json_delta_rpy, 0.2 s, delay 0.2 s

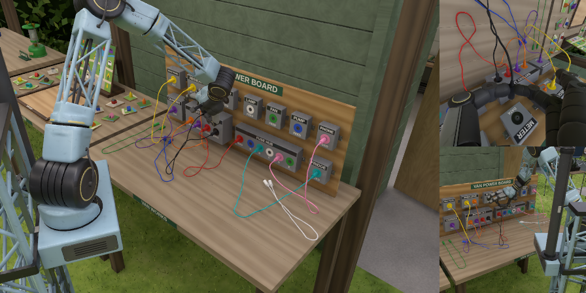R 586 428 256, -3 65 -76, -31 72 63, 5, tips 0 -17 157, 30 94 176, 0 12 160, -30 95 176. Base. Camera 178 -888 985, 29 79 -54, 94 -34 1

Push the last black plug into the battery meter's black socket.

{"arm": {"position": {"x": 22.4, "y": 13.8, "z": 1.6}, "rotation": {"roll": -0.2, "pitch": -0.1, "yaw": 0.4}, "grip": 0.00}}
